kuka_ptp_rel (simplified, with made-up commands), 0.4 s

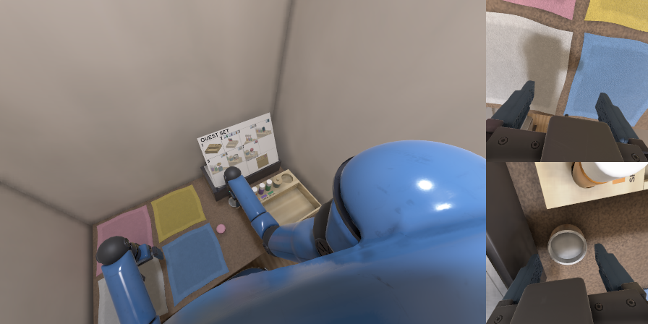R joints -1 9 87 0 -96 91, 493 -207 74, 0 0 -100, -100 -1 0, 80. L joints 4 -8 119 0 -111 -4, 377 237 147, 0 0 -100, 1 -100 0, 94. Torso joints 810. Base. Camera 97 -37 911, 55 -31 -78, -49 -87 0

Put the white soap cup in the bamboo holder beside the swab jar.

R: PTP_REL {A1 0.06, A2 -0.05, A3 -1.72, A4 0.00, A5 1.77, A6 -0.05}
